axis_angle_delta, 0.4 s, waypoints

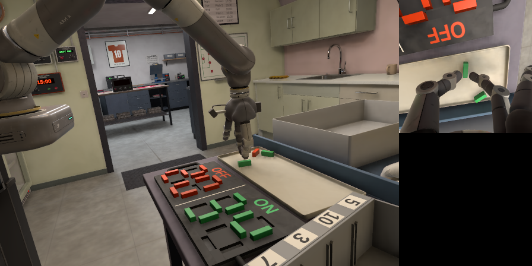R 687 -2 61, 0 3 -100, 10 99 3, 15, tips 0 -20 176, 30 125 157, 0 19 178, -30 125 157. Camera 398 -765 337, 19 95 -24, 97 -22 -11

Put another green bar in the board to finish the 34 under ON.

position: 0.1 0.2 -0.7; rotation: -0.02 -0.33 0.94 0.5; gripper: 1.6; thumb: 0.0 0.0 0.1; index: 0.0 0.0 -0.1; middle: 0.0 0.0 0.0; ring: 0.0 0.0 0.0
